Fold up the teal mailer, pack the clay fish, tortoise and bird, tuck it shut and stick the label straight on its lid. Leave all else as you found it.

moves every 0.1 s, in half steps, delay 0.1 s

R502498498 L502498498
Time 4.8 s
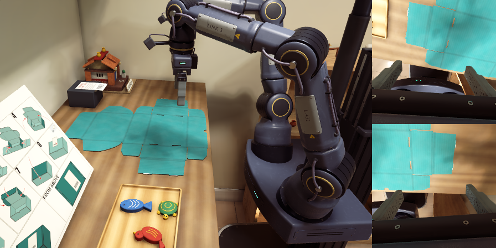C529 R494589538500600500490500600110e572539532 L493588448500600500490500600110e558542407

R502494498 L502494498
R502480498e498482500 L502480498e500482500
R502464498e498464500 L502464498e500464500
R502450498e498454500 L502450498e500454500
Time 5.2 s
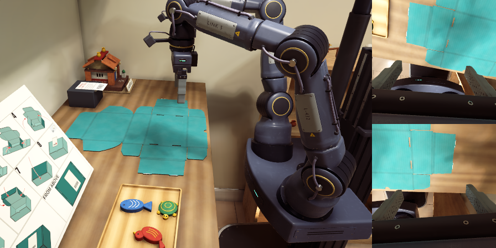C529 R494585538500600500490500600110e572536532 L493584448500600500490500600110e558538407

R502444498e498456500 L502444498e498458502
R502448498e498458500 L502448498e498458502
R502454498e498458500 L502456498e500458500
R502458498e498458500 L502460498e500458500
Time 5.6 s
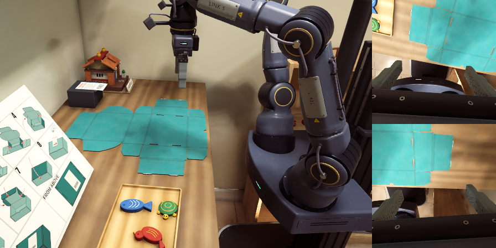C529 R494574538500600500490500600110e572526532 L493573448500600500490500600110e558529407

R502464498e500458500 L502466498e500458498
R503480497e500468500 L503480497e500468498
hold
R502498498
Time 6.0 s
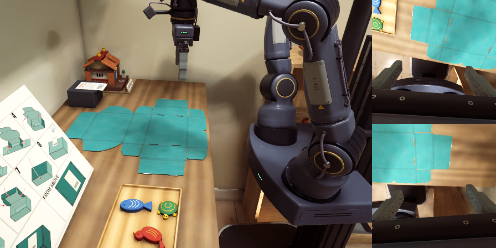C529 R494570538500600500490500600110e572520532 L493569448500600500490500599110e558522407

hold
hold
hold
R501500496
R496510489498498500500
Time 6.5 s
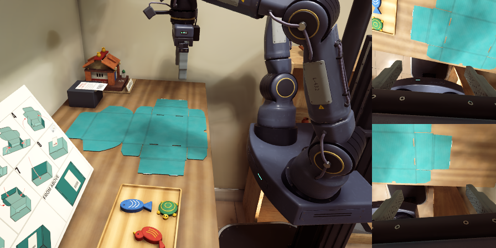C529 R494570538500600500490500600110e572520532 L493569448500600500490500599110e558522407

R491524477492494498500
R485540466488490497500
R480554453484486497500e467502484
R476566440480486496500e458500476
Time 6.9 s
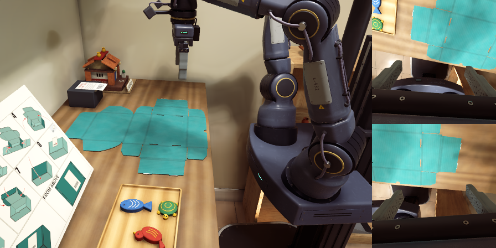C529 R491579531502600492483508598110e567520531 L493569448500600500490500599110e558522407

R475576429479486495500e453502473
R476588423476486497500e448504468
R477592419476490499500e448506458
R480592422479496502500e448506448 L502498498
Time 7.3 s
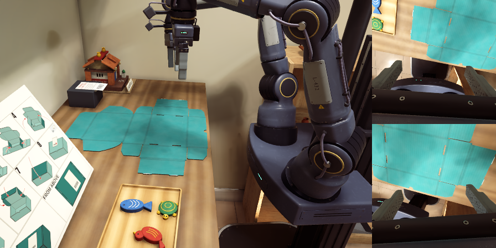C529 R485596516507597476475525593110e557521524 L493569448500600500490500599110e558522407

R482596424483500504500e449508435
R483590437486504507500e454510429
R482586451493510513500e458512419
R480578471500516516500e468512413
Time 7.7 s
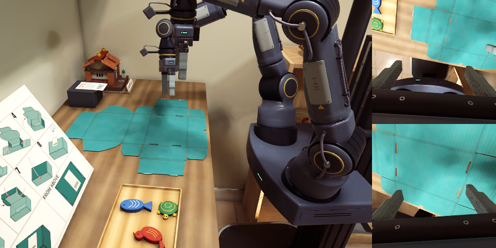C529 R481617502502594466476533591110e547523509 L493569448500600500490500599110e558522407

R478566489507518522500e475514407
R475552511515520526500e485516402
R475534529522522529500e496518405
R476516546528524533500e504520407
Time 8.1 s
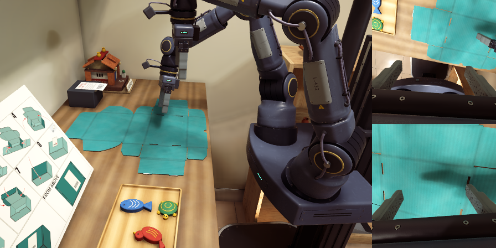C529 R475628504481595477485521597110e543527489 L493569448500600500490500599110e558522407

R478494555530522533500e511520410
R481478559532522534500e516522418
R485466558530520531500e518522428
R490458555529518527500e518520436
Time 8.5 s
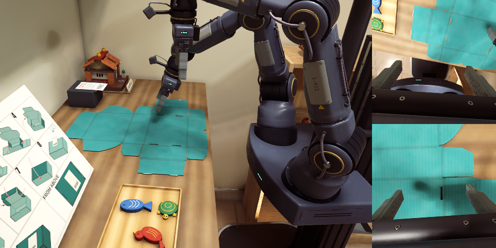C529 R471625516457590502499497600110e547531472 L493569448500600500490500599110e558522407

R493456550525516524500e518518447
R498460538522512521500e517516459
R502466529517508516500e513514468
R502476517510506510500
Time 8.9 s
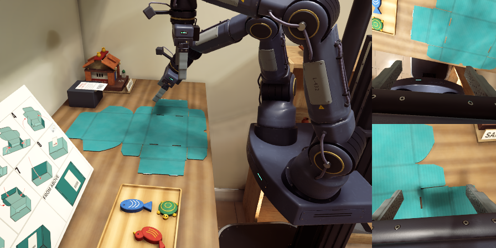C529 R470617525445581520509482598110e551534462 L493569448500600500490500599110e558522407

hold
R502498502
hold
hold
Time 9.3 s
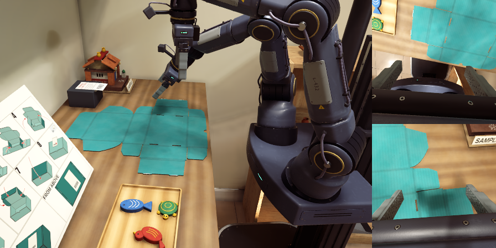C529 R470616526444580522511480597110e551534462 L493569448500600500490500599110e558522407

hold
hold
R502498498
hold
R504498499
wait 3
B498500499
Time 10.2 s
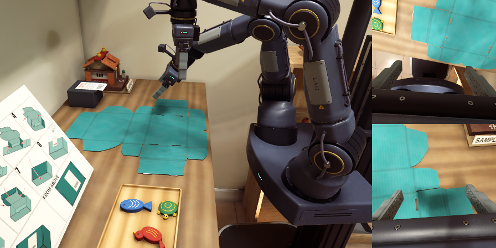C529 R470616525444580522511480597110e552534462 L493569448500600500490500599110e558522407

B488502496
B473505491
R508494500 B460508487
B454509486
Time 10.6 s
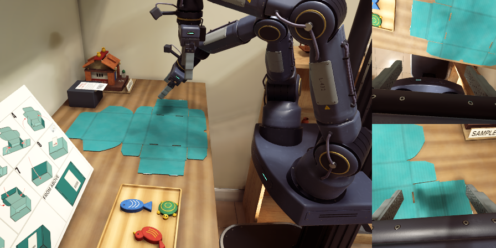C529 R482616528444580524513480597110e562534462 L502569450500600500492500600110e568522407

B458508487
B471505490
B488502495
hold
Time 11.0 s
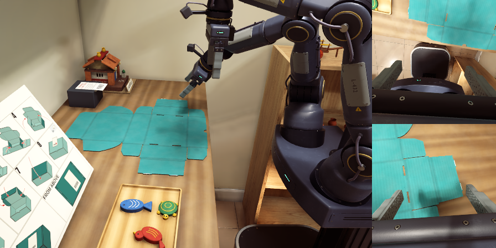C529 R497615530445579525516480597110e575534462 L516569452500600500495500600110e579522407

hold
hold
hold
R478494507500500500460 L485516495499500506460
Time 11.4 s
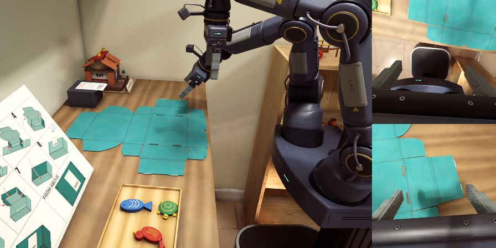C529 R496616530445580525516480597110e574534462 L515569452500600500495500600110e578522407

R443494516500500500460 L459542491495500511460
R409500525500500500460e424538518 L432568485492500519460
R391508531e410552527 L416582482491500525500
R391538531e406558537 L406590479490500528460
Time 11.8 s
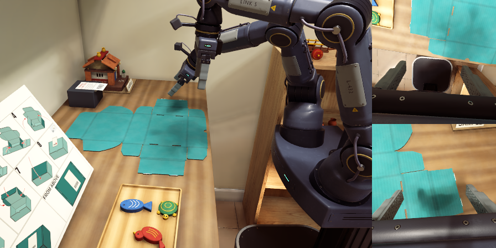C529 R479616535445580525516480597110e560541466 L502582449488599495495504600081e575524409

R408566529e413560542 L406592479490500528460
R429580523500498502460e428558539 L407594477489498530460
R451576518500498502460e446550531 L407594477489498530460
R476548509502500502460 L409598478489500530462
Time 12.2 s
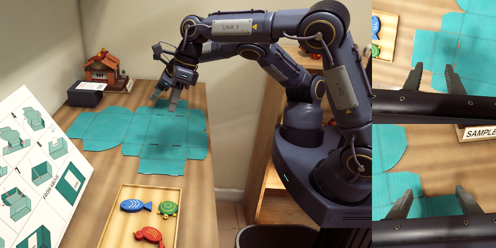C529 R464629540445580525515480597067e547551472 L484600445471595488493510599031e569528412

R493516503502500502460 L414600479490500528500
R500500498500498502460 L425604479490500528500
R502498500500500500469 L433608479490500528500
R502498500500500500500 L449594483491500525500
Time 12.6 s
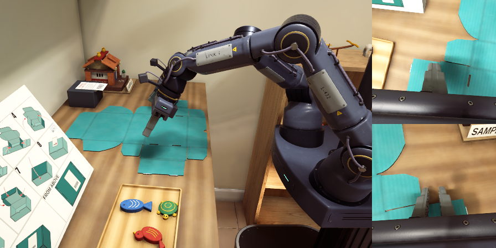C529 R461634541445579525515480597009e543554474 L466622440453586480490517598000e560536420

L466564488494500519500
L483534494
L496510499
L500500498500500502500
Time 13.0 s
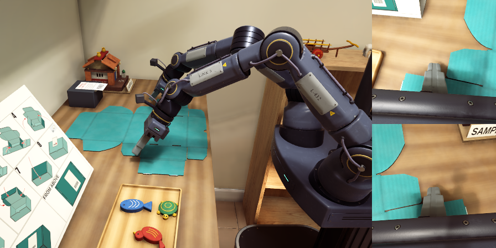C529 R461634541445580525515480597000e543554474 L460634438444580477488520597000e555544429

hold
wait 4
L502496498
hold
hold
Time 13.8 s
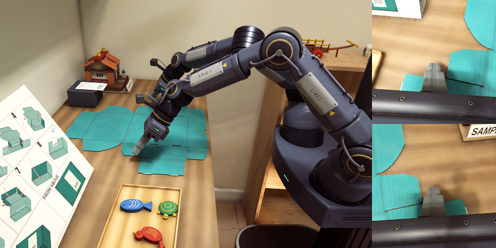C529 R461634541445580525515480597000e543554474 L460633438444579477488520597000e555544429

hold
hold
Le491502484
Le488502473
R500502498 L502502498
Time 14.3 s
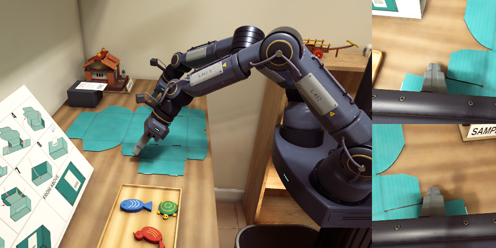C529 R461634541445580525515480597000e543554474 L460633438444579477488520597000e554544426

R500512498 L502512498
R500520498500502500500 L504520499500502500500
R502524498 L504524499
R505520495 L507522497
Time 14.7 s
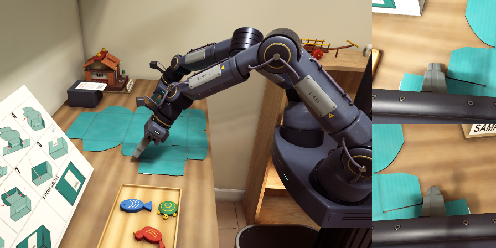C529 R461637540445580525516480597000e543555475 L460637438444579477488520597000e553545426

R513514488 L515514499e498502500
R525506479 L526506495
R545504473500502500500 L539502490500502500500
R562504471e532474476 L553502483
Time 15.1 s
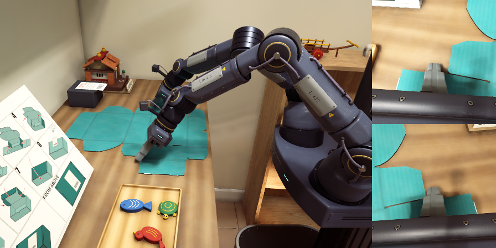C529 R464639538444579526517480597000e543555474 L463639437443579477488520597000e553545427

R576504472498502498500e538468478 L562502477500504498500
R582506471498504498500e541464480 L568502472
R584508471e541466480 L570502472500504498500
R584508471498504498500 L567502474
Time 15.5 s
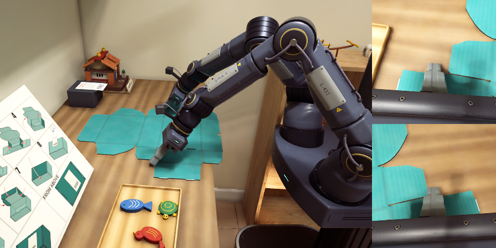C529 R481639532444578527519480596000e554545469 L477639432443579480492519598000e563536427

R584506473 L565502473498504500500
R577504476498504498500 L561502474
R561504483 L551502481498502498500
R539504488 L532502486
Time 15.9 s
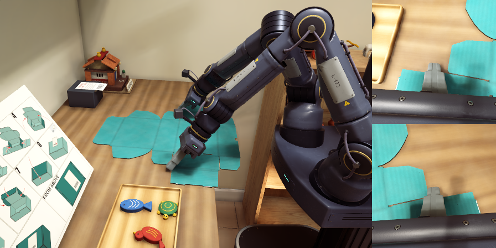C529 R496639527445579529522481596000e563542462 L489639427442579480494520598000e571531431

R520504494 L514502493
R509504498500500498500
hold
hold
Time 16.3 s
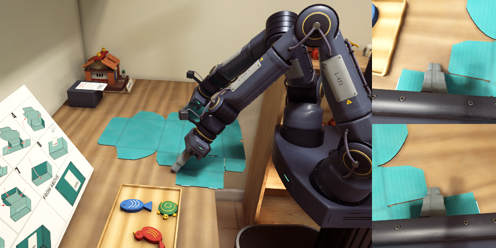C529 R498639526446579529522480596000e564542461 L491639427442579480494520598000e572531431

hold
Le492500488
Le486498470
Le479498456
Le476498450
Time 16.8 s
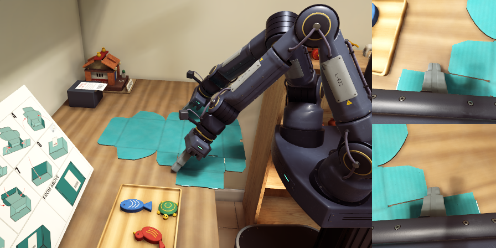C529 R498639526446579529522480596000e564542461 L491639427442579480494520598000e571530426

Le473500445
Le474504443
Le474506443
Le474510443
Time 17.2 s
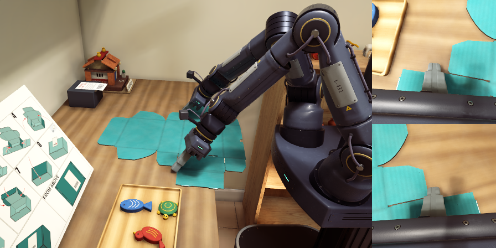C529 R498639526446579529522480596000e564542461 L491639427442579480494520598000e567530417

Le474512443
R502496502 L503492503502500498540e484508449
R499482506 L506472510503502497540e503494460
R486466509 L519454525506504493540e523482470
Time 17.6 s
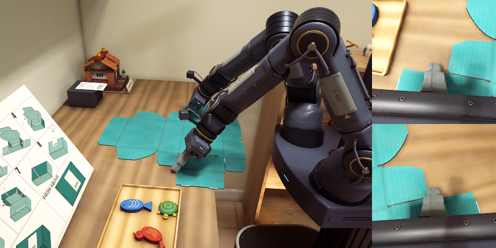C529 R498639526446579529522480596000e564541462 L491639427443580481494520598000e563532406

R466456507498500500500e507474532 L545450547506504489540e533476481
R444464502492496498500 L570462563507504487540
R428476494484490499500 L587478572509504488540
R421490487476486497500 L592494575509506488540
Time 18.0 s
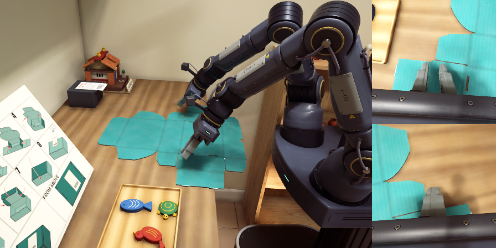C529 R489631527446581524520484597000e563537469 L502630437449585487499515599032e571526402

R420494482472484498500e448518548 L596500576509506488540
R420496482470482497500e445522555 L596500576509504488534
R420496482468480497500e443528563 L596500574509504486500
R418496482466480497500e440534569 L596506574509504486500
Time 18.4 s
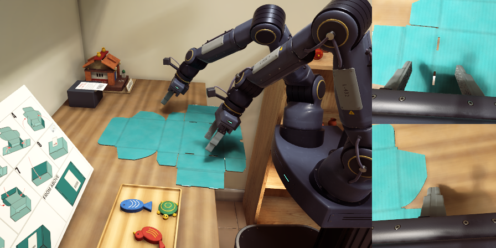C529 R471630524447585501508504600000e551542480 L522629453456590494503508600088e575524406

R420496482468480497500e442542569 L589516569509504488500
R420498480467482499500e442550569 L572530557509504488500
R416500480467482499500e441564575 L547544537506504489500
R421506477467480499500e444576576 L521546515
